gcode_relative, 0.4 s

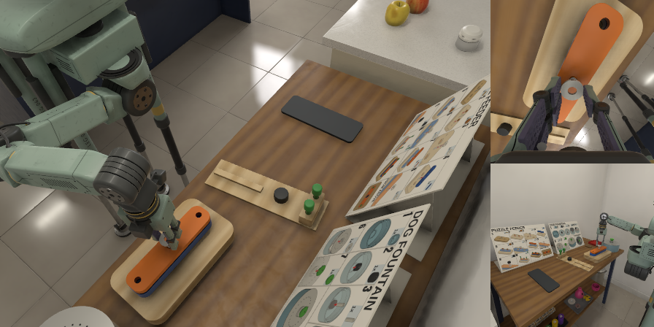R 599 -254 977, -3 7 -100, -91 -42 0, 32. Base. Camera 993 -408 1689, -41 45 -80, 80 59 -8

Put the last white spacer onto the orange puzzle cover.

G91 G1 X-1.0 Y-1.6 Z-1.9 A0.3 B0.1 C0.1 S28.8
